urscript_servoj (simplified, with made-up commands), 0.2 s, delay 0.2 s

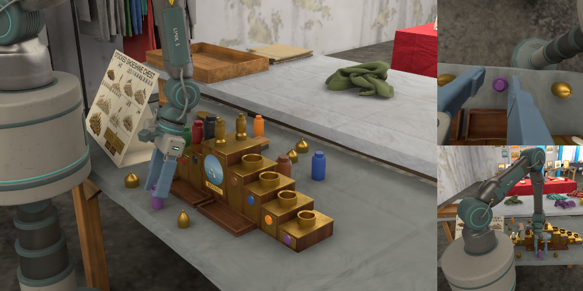R joints 40 56 119 -34 26 -6, 271 -281 771, -38 -1 -93, 1 100 -1, 47. Torso joints 252. Base. Camera -52 -1373 1340, 39 84 -38, 90 -43 -3
servoj([0.6969, 0.9787, 2.0707, -0.5955, 0.4576, -0.1028])
rq_move(121)
set_torso([0.252])
set_base([0.000, 0.000, 0.0000])

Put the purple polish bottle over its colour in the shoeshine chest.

servoj([0.7022, 1.0029, 2.0578, -0.6165, 0.4443, -0.0848])
